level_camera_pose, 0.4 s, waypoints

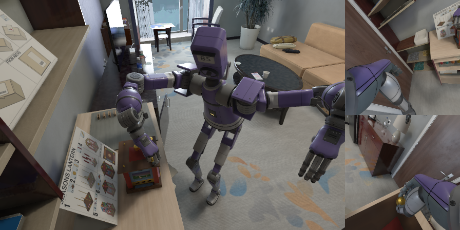R -118 681 521, -1 100 1, 70 1 -71, 18, tips 16 31 124, 24 64 125, 6 63 124, -11 43 56. L 426 525 371, 0 100 0, 66 0 75, 96, tips 15 12 123, 21 -106 124, 4 -106 125, -13 -107 122. Base. Camera 893, -3 63 77, 100 4 0
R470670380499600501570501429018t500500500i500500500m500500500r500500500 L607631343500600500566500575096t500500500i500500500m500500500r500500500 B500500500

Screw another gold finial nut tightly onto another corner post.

R470671380500600502519502402003t501519494i499490497m500493497
